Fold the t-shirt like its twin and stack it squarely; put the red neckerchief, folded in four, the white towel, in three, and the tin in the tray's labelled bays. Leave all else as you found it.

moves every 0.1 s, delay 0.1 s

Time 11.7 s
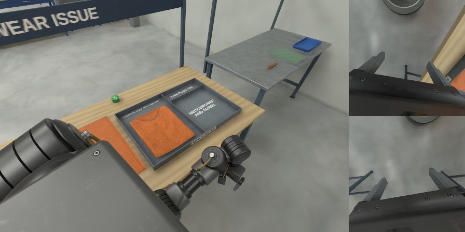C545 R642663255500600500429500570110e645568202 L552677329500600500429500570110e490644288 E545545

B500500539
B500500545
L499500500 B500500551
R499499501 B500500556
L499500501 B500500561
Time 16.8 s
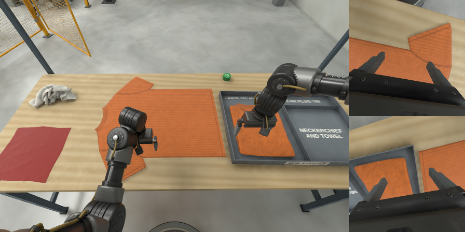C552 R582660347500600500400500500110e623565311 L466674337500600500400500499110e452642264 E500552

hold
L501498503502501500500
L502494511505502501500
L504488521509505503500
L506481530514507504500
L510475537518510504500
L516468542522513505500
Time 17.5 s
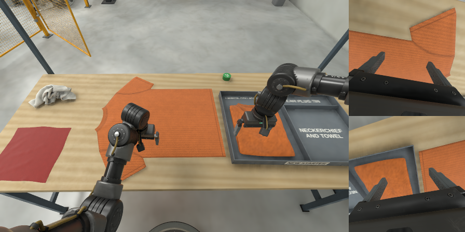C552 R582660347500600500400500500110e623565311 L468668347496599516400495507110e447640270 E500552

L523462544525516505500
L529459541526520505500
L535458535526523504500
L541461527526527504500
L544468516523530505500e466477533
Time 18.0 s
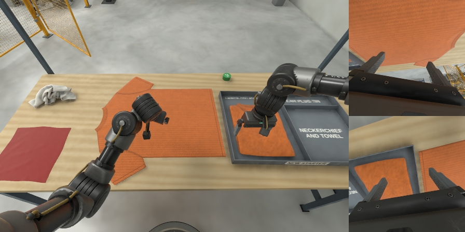C552 R582660347500600500400500500110e623565311 L485646368503579562411474537110e433633285 E500552

L542479503519532506500e465473533
L535493490513533506500e463470530
L525510478507534508500e462468526
L511524468501533510500e461466523
L493536461495530512500e462464520
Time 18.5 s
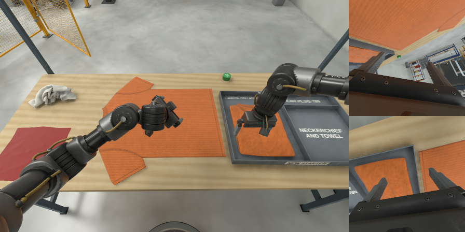C552 R582660347500600500400500500110e623565311 L500645362532567567449453572110e414616301 E500552

L474544457490526514500e463462517
L457548455486522516500e463461514
L443546455483517517500e466462511
L432541455481513518500e468463508
L426535455480509518500e471465505
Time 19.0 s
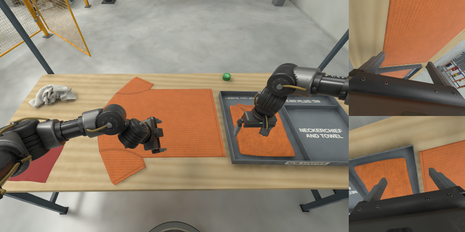C552 R582660347500600500400500500110e623565311 L478668339529589536491465593110e395598307 E500552

L424527457481505517500e474468502
L429519461482502515500e478472500
L436513465484500513500e481476498
L447507471487499511500e486481498
L458504476489498509500e490486499
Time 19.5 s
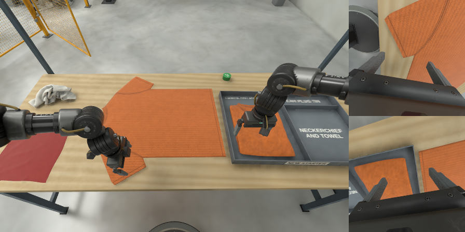C552 R582660347500600500400500500110e623565311 L443677320507599508500492600110e383584306 E500552

L470502482492498507500e492490499
L484500490496499504500
L494500496498500502500
hold
hold
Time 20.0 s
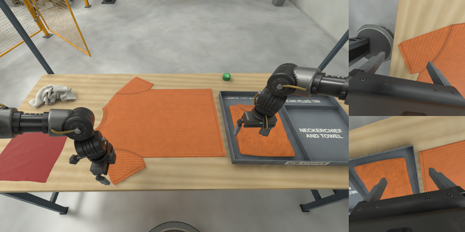C552 R582660347500600500400500500110e623565311 L435678315500600500498500600110e381582306 E500552

hold
R499501500500497500500
R497503500500495500494 L500500500500500500494
R496505500500491500500 L500501500
R495506500500488500489 L500502500500500500488
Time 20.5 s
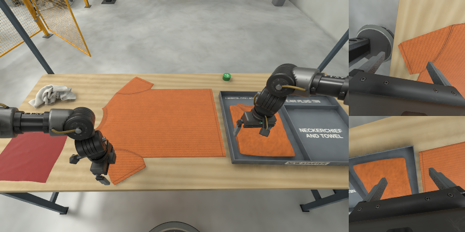C552 R581661347500600500400500492104e622566311 L435678315500600500498500600104e381582306 E500552

R493508500500486500500 L500503500
R492509500500484500494 L500503500500500500494
R492510500500482500500 L500503500
R492510500500482500495 L500503500500500500495
R492510500500482500500 L500503499
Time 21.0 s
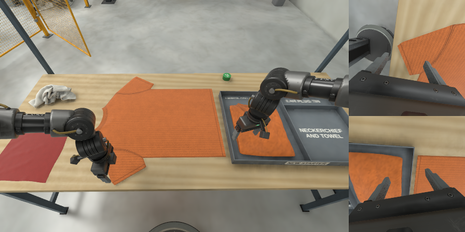C552 R578665347500600500406500466087e618568313 L435679315500600500498500600087e381583305 E500552

R491510501500482500494 L500503499500500500494
R491510501500482500500 L500503500
R492510500500482500494e491501505 L500502500500500500494
R492509500500483500500 L500502500
R492509500500483500494 L500503500500500500494
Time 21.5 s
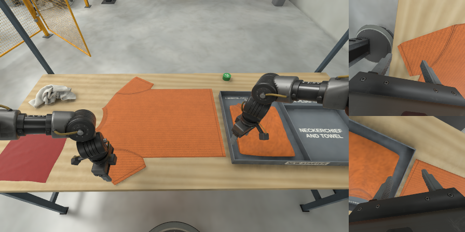C552 R574671347500600499422500438075e613570316 L435681315500600500498500600075e382584305 E500552

R491510501501482500500 L500503500
R492510501501482500494 L500503500500500500494
R492510500500482500500 L500503500
R491510500500482500495 L500503500501500500495
R492510500500482500500 L500502500
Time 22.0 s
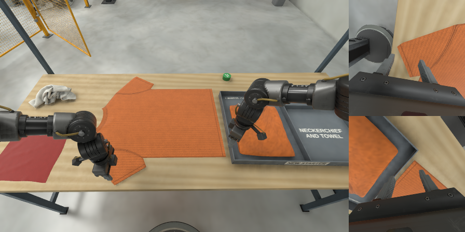C552 R569677348500600500448500414058e608572318 L435683315500600500498500600058e382585305 E500552

R491509500500482500494 L500502500500500500494
R491509501500482500500 L500503500
R492510501500482500494e490501504 L500503500500500500494
R492510501500483500500e488502505 L500503500
R492509500500483500496e489501504 L500503500500500500496
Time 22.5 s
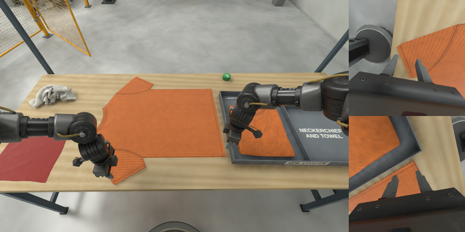C552 R564682348500600500479500402046e603574320 L435684315500600500498500600046e382586305 E500552

R492508500500484500500
R494507500500487500500 L500502499
R495505500500490500500
R498504500500493500500 L500501500
R499502500
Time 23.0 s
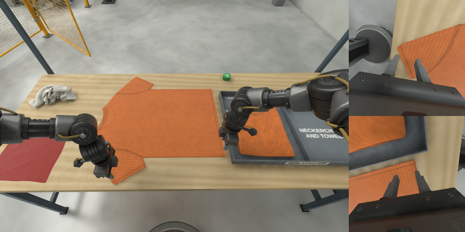C552 R561685348500600500500500400042e598575322 L435685315500600500498500600042e382586305 E500552

R499501500501499500497 L500500500500500500497
R499500500501500500497 L500500500500500500497
R500500500500500500500
hold
hold
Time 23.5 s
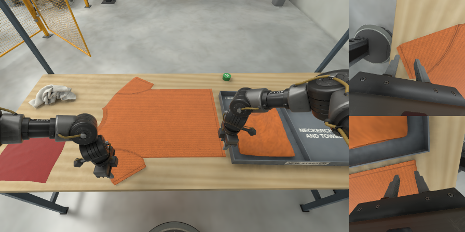C552 R561686348500600500501500400039e598575322 L435686315500600500499500600039e382587304 E500552

hold
R500503499 L500503499
R500507499 L500507499
R500511500 L500512500
R500515500 L500515500
R500519500 L500519500
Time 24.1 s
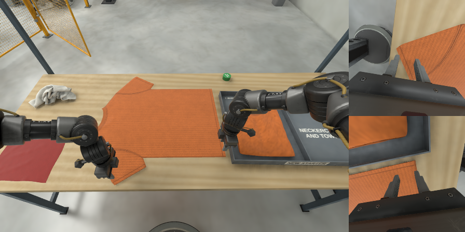C552 R561689348500600500501500400039e597579321 L435689315500600500498500600039e383589304 E500552

R500522499 L500521500
R500520500 L500521499
R500517500 L501517499
R500512500 L500513499
R500509499 L500509500
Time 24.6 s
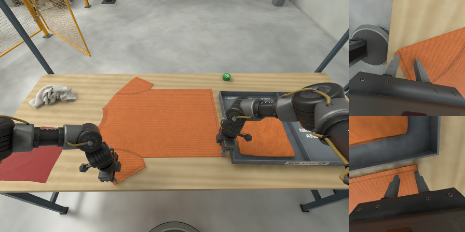C552 R561699348500600500501500400039e593586320 L435699315500600500499500600039e386595302 E500552

R500505500 L500505500500500499500
hold
R500500500500500501500
hold
hold
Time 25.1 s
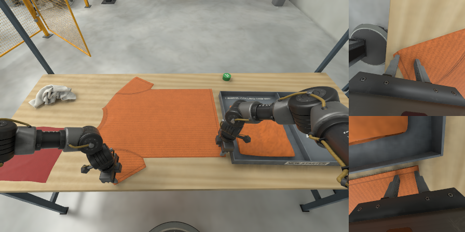C552 R561701348500600500501500400039e593587320 L435701315501600500498500600039e386596302 E500552

L500500500
R500502500 L500501500
R500503500 L500502500
R500503499 L500503499
R500502500 L500503499
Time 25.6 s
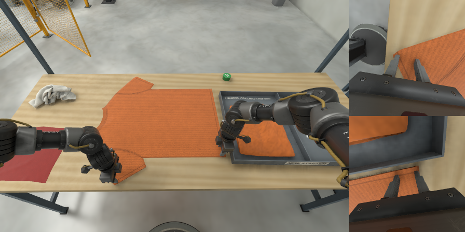C552 R561702348500600500501500400039e593588319 L435702315501600500498500600039e386596301 E500552

R500502500 L500502500
R500503500 L500502500
R500503500 L500503500
L500503500
R500503500
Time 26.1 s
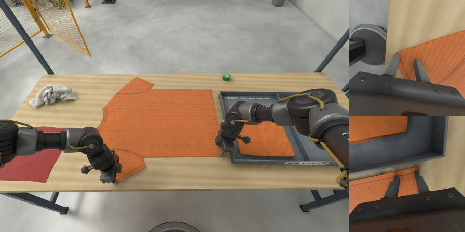C552 R561703349500600500501500400039e592588320 L435703315501600500499500600039e386597302 E500552

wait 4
R500503500500500500494 L500503500500500500494
hold
R500502500 L500502500
hold
hold
hold
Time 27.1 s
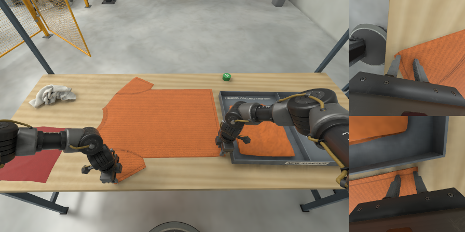C552 R561702349500600501501501400033e593588320 L435702315501600500499500600033e386597302 E500552

R500503500499500500495 L500503500500500500495
hold
hold
hold
R500503499500500500495 L500502500500500501494
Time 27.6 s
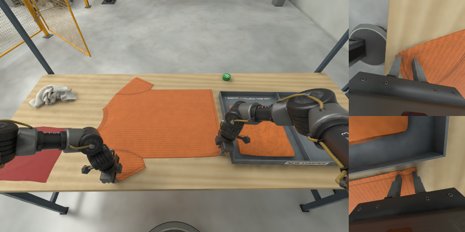C552 R561703349500600500501500400028e592588320 L435703315501600500499500600028e386597302 E500552

hold
L500503500
hold
R500502499499500500494 L500502500500500500495
hold
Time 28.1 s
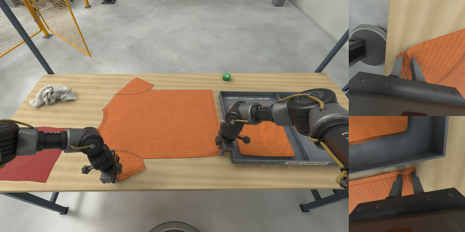C552 R561702349500600500501500400018e592588320 L435702315500600500499500600018e386597302 E500552

R500503500 L499503500
hold
R500503500500500500495 L500503500500500500495
hold
hold
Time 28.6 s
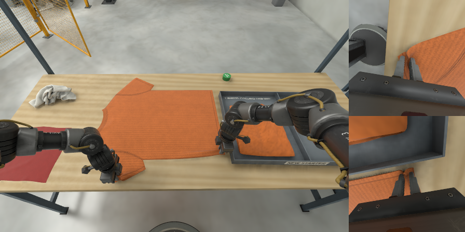C552 R561703349500600500501500400014e592588320 L435703315500600500499500600014e386597302 E500552

hold
R500502500500500500495 L500502500500500500495
hold
R500503500
L499503500
R501503500500500500497 L499503500500499500497
hold
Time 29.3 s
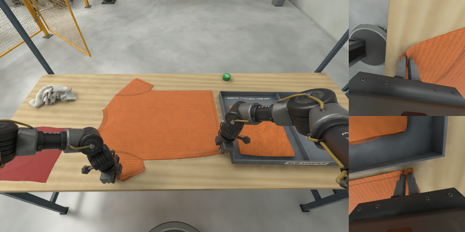C552 R561702349500600500501500400005e592588320 L435702315500600500499500600003e386597302 E500552

L500503500499500500504
hold
L500503500500500500495
R500502501500500500490
hold
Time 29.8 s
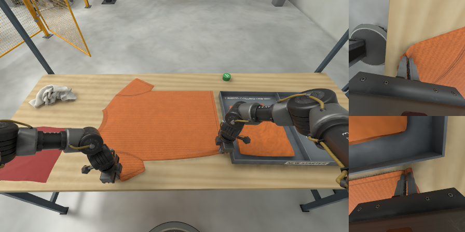C552 R561702349500600500501500400004e593588320 L435702315501600500499500600003e386597302 E500552

R500503501
L500502500
hold
L500503500
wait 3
R500500498499500500500 L500501498
R500498495 L500498496499500501500
R500495492 L500495492
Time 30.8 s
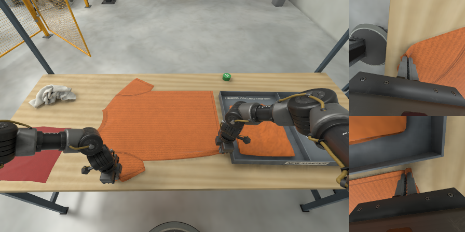C552 R561702347500600500501500400004e593588319 L435702314500600500499500600002e386597301 E500552

R500493488 L500493487
R500494483 L500495482
R500497479 L500497479
R500499477 L500499477
R500500477 L500500477
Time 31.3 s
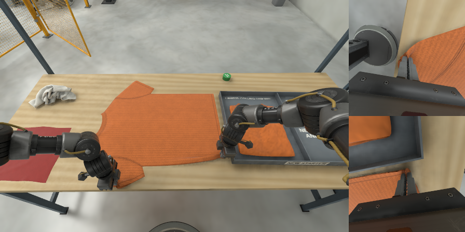C552 R561700339500600500501500400004e599587318 L435700305500600500499500600002e383597299 E500552

R500500477 L500500477
R500499476 L500499477
R500499476 L500499476
R501499477e507501497 L500500476
R500500477e505500498 L500500476
